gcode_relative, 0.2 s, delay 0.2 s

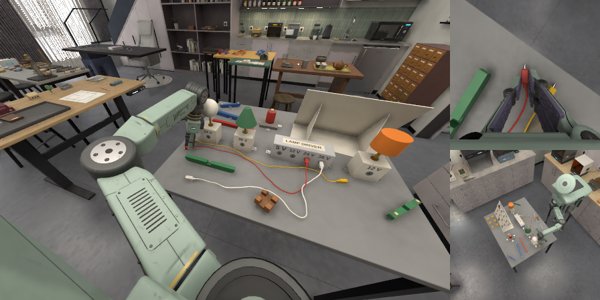R 658 409 23, -15 20 -97, 78 62 0, 13. Base. Camera 232 34 482, 67 31 -67, 41 -91 0

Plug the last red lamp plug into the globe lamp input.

G91 G1 X-5.1 Y-1.1 Z14.9 A-0.2 B0.5 C-2.4 S0.1
